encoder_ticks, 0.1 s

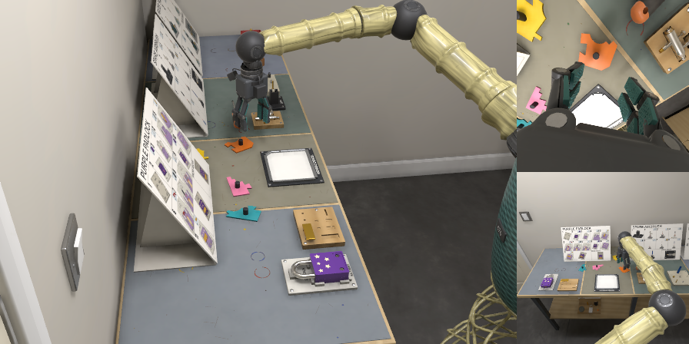R joints 123 50 56 84 -70 -86 76, 823 -425 97, 0 -1 -100, -76 -65 1, 70. Torso joints 477. Base. Camera 679 1081 930, 7 -83 -56, -100 -8 -1
3451,2622,2688,3001,1255,1070,2912,70,477,0,0,2048

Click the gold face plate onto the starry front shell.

3453,2620,2709,3085,1255,1079,2865,70,478,0,0,2048
